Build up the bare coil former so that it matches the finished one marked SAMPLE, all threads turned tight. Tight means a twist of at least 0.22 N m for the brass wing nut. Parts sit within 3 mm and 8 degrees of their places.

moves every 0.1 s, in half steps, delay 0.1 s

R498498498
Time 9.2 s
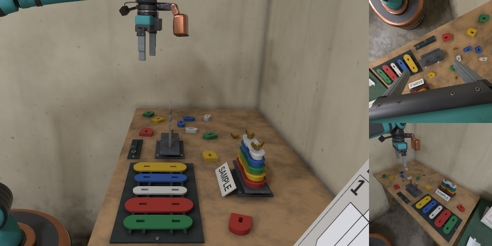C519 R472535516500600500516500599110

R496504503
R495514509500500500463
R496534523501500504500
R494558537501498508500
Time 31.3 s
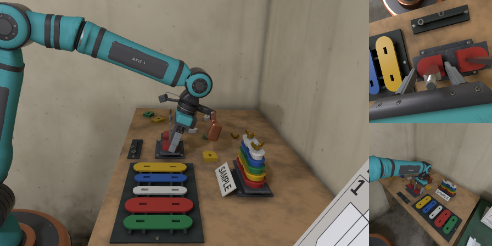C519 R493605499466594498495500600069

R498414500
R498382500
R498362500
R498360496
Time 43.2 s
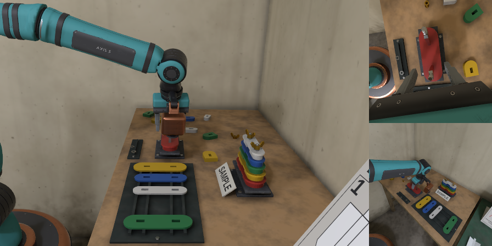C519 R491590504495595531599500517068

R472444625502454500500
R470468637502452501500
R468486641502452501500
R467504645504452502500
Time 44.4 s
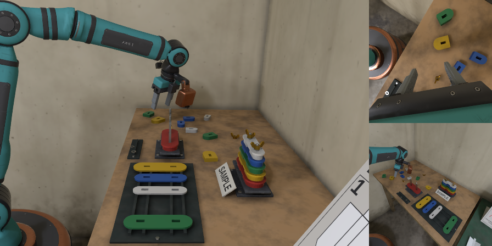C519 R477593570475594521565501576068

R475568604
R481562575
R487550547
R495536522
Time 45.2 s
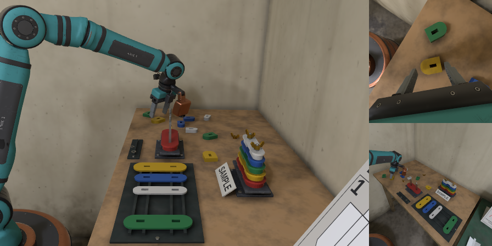C519 R474606586475594522565500576068

hold
hold
R499506498
R499514498
R499524498
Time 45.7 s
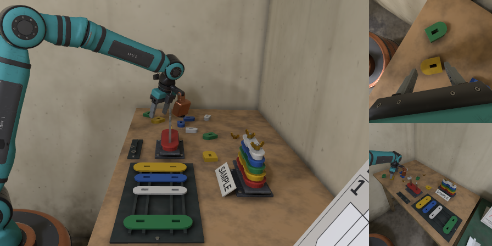C519 R474607586475594522565500576068

R497526500
R496526498
R496524498
hold
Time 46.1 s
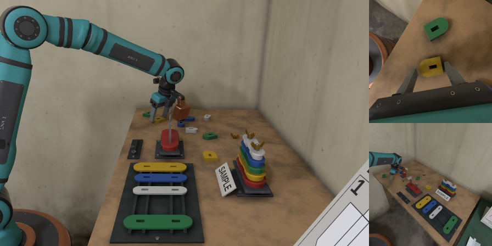C519 R474611586475594522565500576068

hold
hold
R499498498500500500478
hold
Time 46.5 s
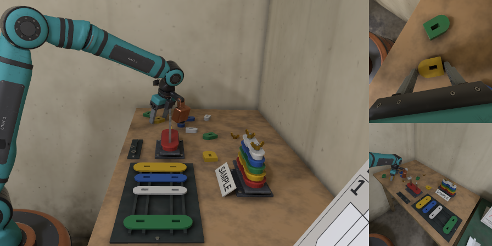C519 R474613586475594522565500576066

hold
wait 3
R499484498
R499468496
R501440486500494500500
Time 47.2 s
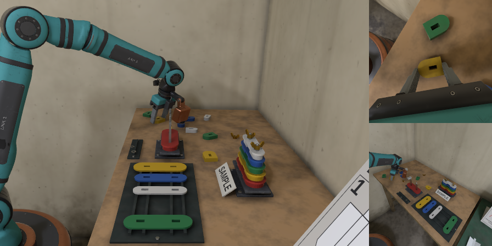C519 R474612586474594522565500576056

R504418468500488500500
R510402443500480500500
R515398419500474500500
R521404397500470500500
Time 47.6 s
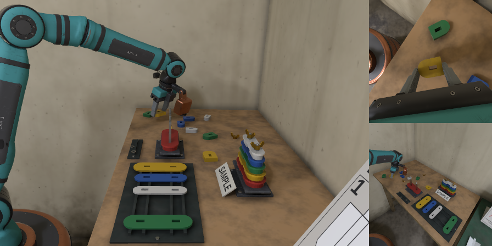C519 R475602582474594521561500579056

R522412385500466500500
R524420376500466500500
R523428372498466501500
R525436368498466501500
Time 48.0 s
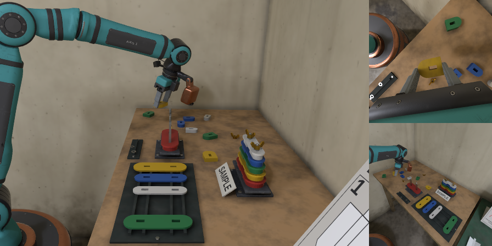C519 R479586563470594516544499590056

R527444365498466501500
R527448362500466500500
R528452359499466498500
R527458359499466498500
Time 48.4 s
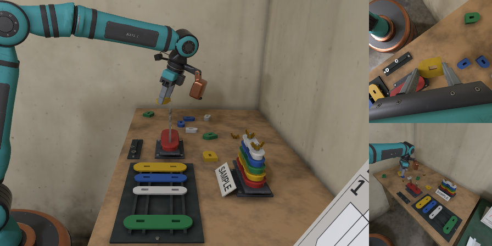C519 R483578544468594510529499596056

R529464357498466500500
R529470358498466500500
R529478358498466500500
R526488367498470500500
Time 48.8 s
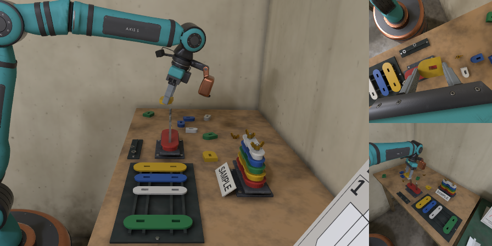C519 R489572519467594504509499600056

R523498380498474500500
R517512412
R511522442498490500500
R505522470
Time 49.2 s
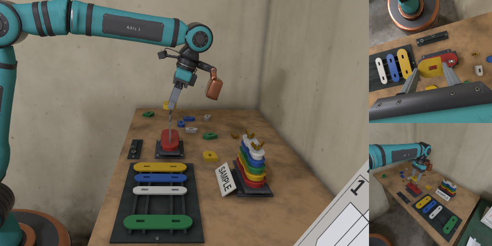C519 R492572502466594499496500600056

R503516486
R498508494
hold
hold
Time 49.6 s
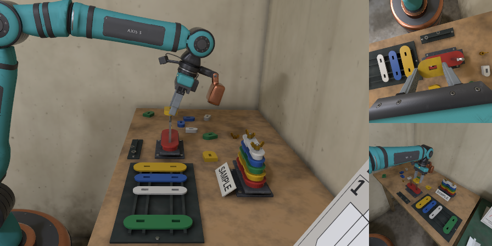C519 R493575500466594498495500600056

hold
R498506498
R496514498
R496522498
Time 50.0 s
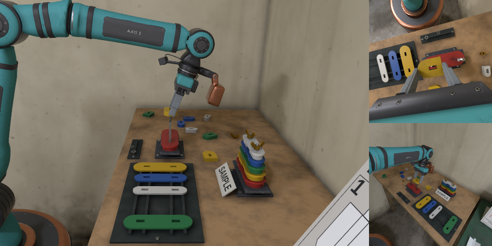C519 R493576499466594498495500600056

R498526500
R498532500
R498542500
R498556498
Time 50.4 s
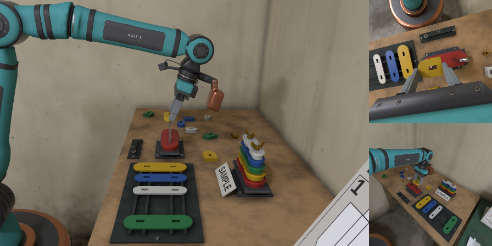C519 R493581499466594498495500600056

R498570498
R498582498
R498584498
R498570498
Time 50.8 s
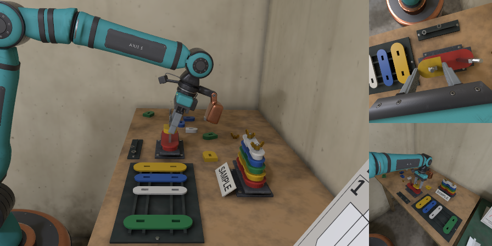C519 R493594499466594498495500600056

R498550498
R498528500
hold
hold
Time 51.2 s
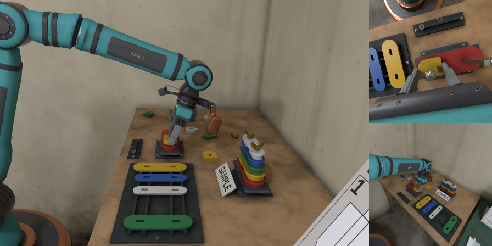C519 R493600500466594498495500600056

R498500498
hold
hold
R498500498500498500510
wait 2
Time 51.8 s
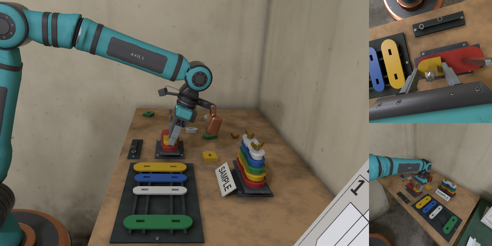C519 R493601499466594498495500600066

hold
R498488500
R498476500
R504456498
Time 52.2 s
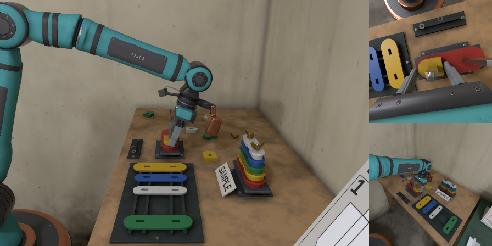C519 R493601499466594498494500600066

R518438497
R548436495500496498500
R585454494500494500500
R615486493500492500500
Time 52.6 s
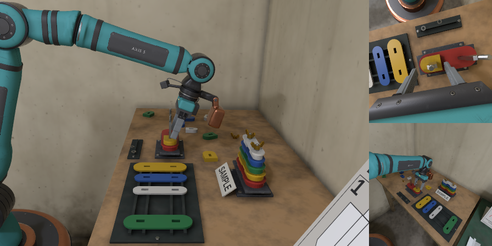C519 R497592499467594498493500600066

R631518491500492500500
R628544490500490500500
R614564490500490500500
R588568492
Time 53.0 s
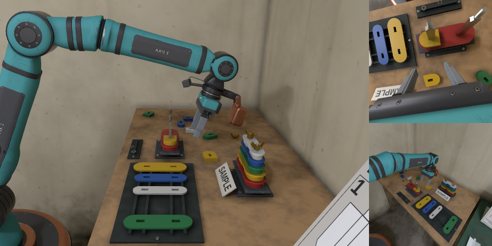C519 R517595498467594496488500599066

R555562493
R529546496500498498500
R510530498500498498500
hold
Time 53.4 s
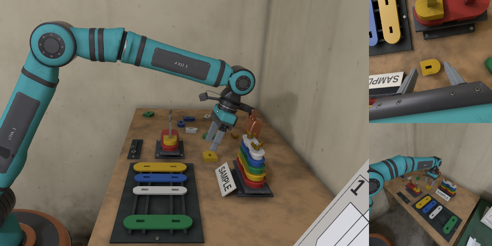C519 R526603497467594495486500599066

R500508498
hold
hold
hold
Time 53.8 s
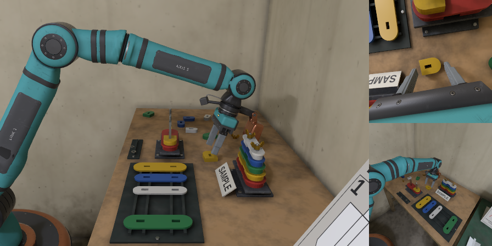C519 R527606497467594495485500599066

hold
R496504499
R496514497
R496522497
R498526498
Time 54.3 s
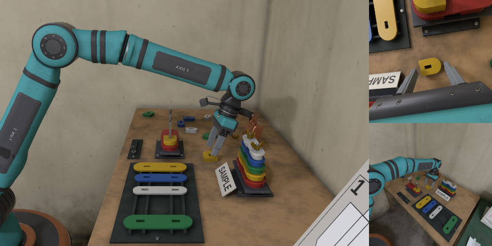C519 R526608497467594495485500599066

R498526498
R498524500
hold
hold
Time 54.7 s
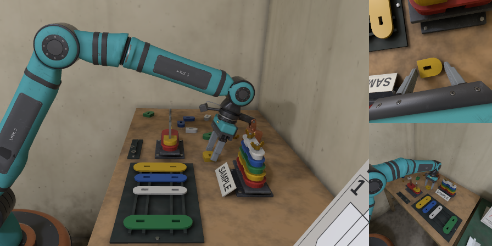C519 R527612497467594495485500599066

hold
R498498498500500500479
hold
hold
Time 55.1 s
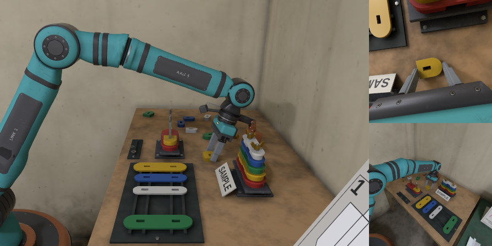C519 R527613497467594495485500599057

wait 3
R498486500
R496470499
R491442505
R482418511500502500500
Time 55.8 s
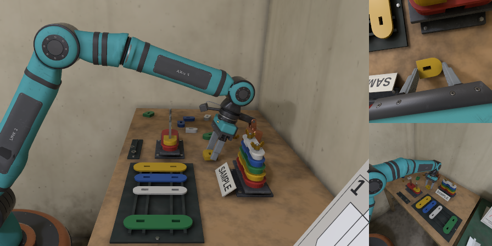C519 R527611497467594495485500599056

R464400523500504500500
R448392534500506500500
R432392546500506500500
R422396553500506500500
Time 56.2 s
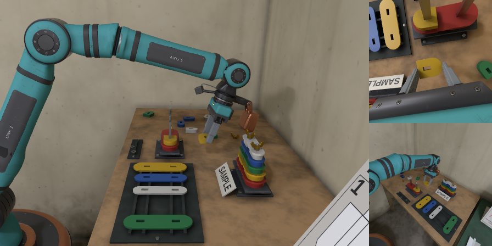C519 R521596501467594496488500599056

R415404559500506500500
R412410561500508500500
R408416566502508500500
R404424566
